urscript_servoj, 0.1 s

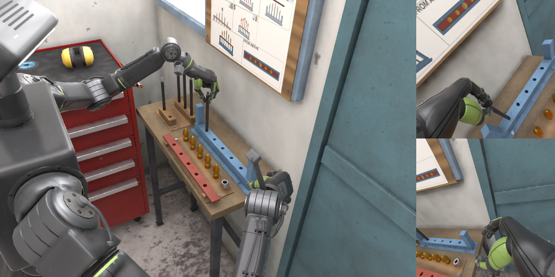R joints 40 54 -44 112 60 -43 70, 522 -130 184, 8 76 -64, 99 -10 1, 46, tips 15 16 124, 24 77 125, 6 77 125, -10 40 66, -21 39 59. L joints 48 41 -23 88 56 -77 -4, 597 299 187, 8 -3 -100, -92 37 -9, 2, tips 15 -37 124, 24 -53 126, 6 -57 126, -10 -40 59, -20 -38 54. Torso joints 430. Base. Camera 78 -614 818, 39 69 -61, 87 -49 1
servoj([0.7026, 0.9350, -0.7637, 1.9562, 1.0406, -0.7449, 1.2190]) # right
rq_move(134) # right
set_thumb([0.015, 0.016, 0.124]) # right
set_index([0.024, 0.077, 0.125]) # right
set_middle([0.006, 0.077, 0.125]) # right
set_ring([-0.010, 0.040, 0.066]) # right
set_little([-0.021, 0.039, 0.059]) # right
servoj([0.8402, 0.7185, -0.3986, 1.5291, 0.9728, -1.3522, -0.0706]) # left
rq_move(248) # left
set_thumb([0.015, -0.037, 0.124]) # left
set_index([0.024, -0.053, 0.126]) # left
set_middle([0.006, -0.057, 0.126]) # left
set_ring([-0.010, -0.040, 0.059]) # left
set_little([-0.020, -0.038, 0.054]) # left
set_torso([0.430])
set_base([0.000, 0.000, 0.0000])

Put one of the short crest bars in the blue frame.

rq_move(133) # right
servoj([0.8330, 0.7187, -0.3985, 1.5306, 0.9704, -1.3450, -0.0709]) # left
rq_move(255) # left
set_thumb([0.016, -0.047, 0.121]) # left
set_index([0.023, -0.048, 0.124]) # left
set_middle([0.006, -0.052, 0.123]) # left
set_ring([-0.010, -0.041, 0.058]) # left
set_little([-0.019, -0.038, 0.054]) # left
set_base([0.000, 0.000, -0.0002])
